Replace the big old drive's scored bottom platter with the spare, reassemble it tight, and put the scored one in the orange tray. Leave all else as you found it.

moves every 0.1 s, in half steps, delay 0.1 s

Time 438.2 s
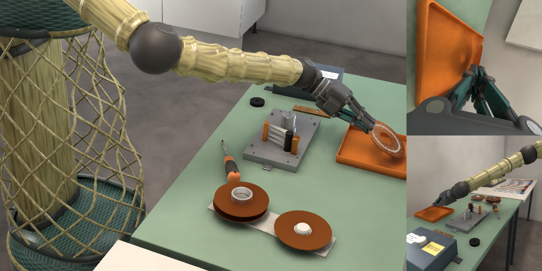C533 R619702576580548464544412481001e477631537

R500510500
R500520498
R500522498
R500520500
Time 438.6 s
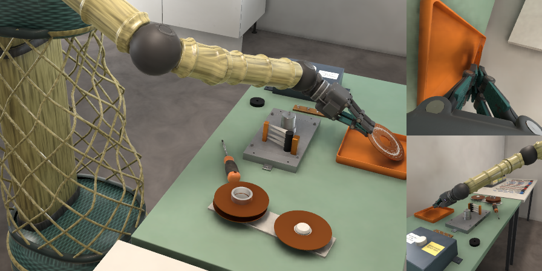C533 R619705576580548464544412481001e477632538

R500512500
R500502500500500500518
hold
hold
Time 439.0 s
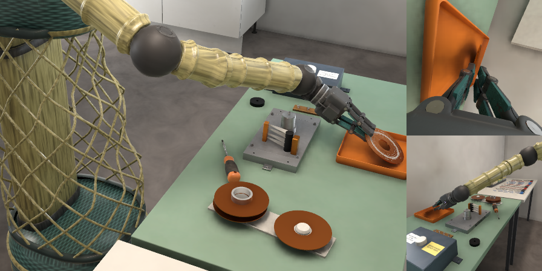C533 R619707576580548464544412481020e477634539

hold
R500500500
R498506500503500505500
R495510503507500512500
R495512503508500518500
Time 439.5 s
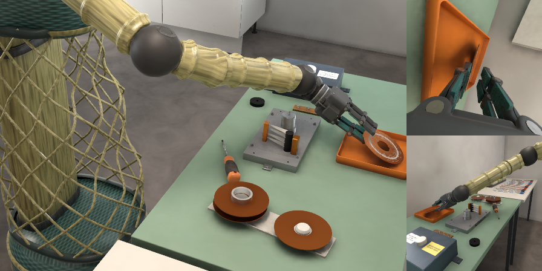C533 R618708576579550465545413480024e477634539

R495516505507500520500
R493518504509500521500
R493518504509500521500
R493516502509500521500e507494506
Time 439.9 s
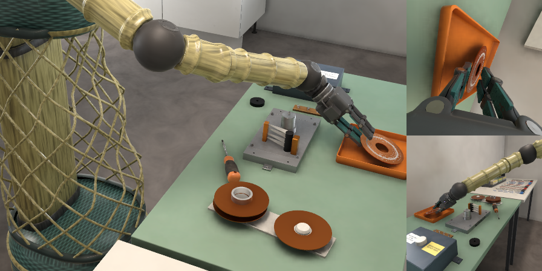C533 R617711577571562468557422475024e479630539

R491516504510500519500
R486512507507500514500
R483506508503500511500
R488502507502500507500
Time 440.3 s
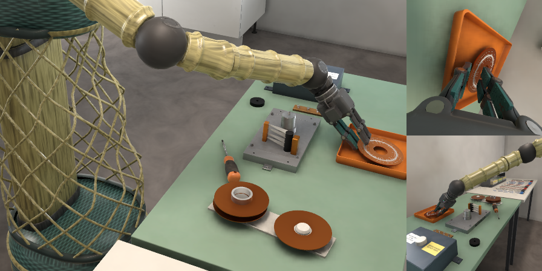C533 R615715577562573472567432470024e480629540

R495500503
hold
hold
R488484505
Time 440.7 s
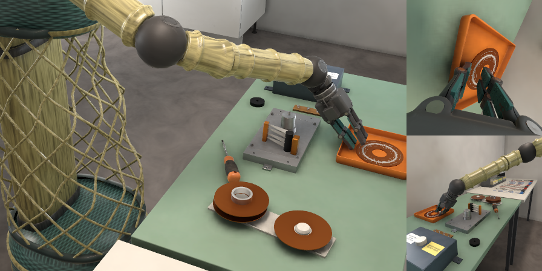C533 R614715578560575473569434469024e480629540

R472466505500502500497
R451456481496512499500
R434456452494522499495e464482447
R426462425493528496500e453486441
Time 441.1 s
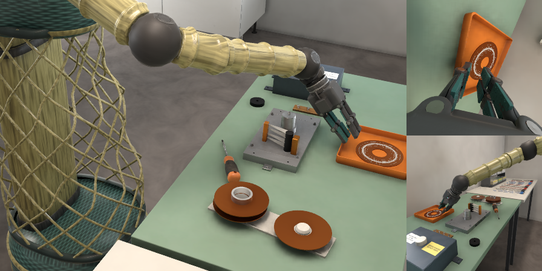C533 R606708576559574468566433467024e477625534

R426474409491532496500e450492444
R428484401491532494496e453496451
R431490400491532494496e448498452
R432496396492532492500e447502456
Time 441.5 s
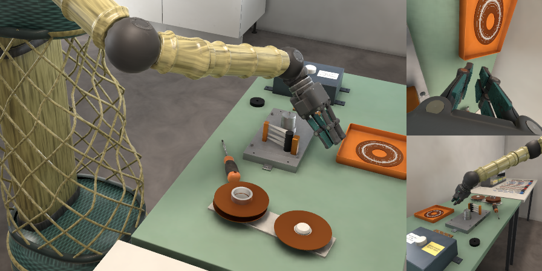C533 R590703557553570452555428457015e466623522

R432502396492532492500e448506460
R432508396490530491500e446508461
R432512400488530489497
R432518402486530488500
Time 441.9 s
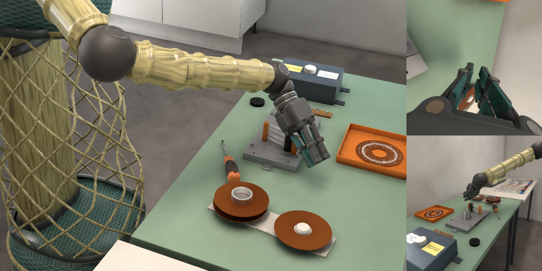C533 R575703534545563436539422451013e454624513

R431524404483528487500
R434532409479526486500e462526486
R441532423479524486500e470532495
R455528443482520491500e484526500
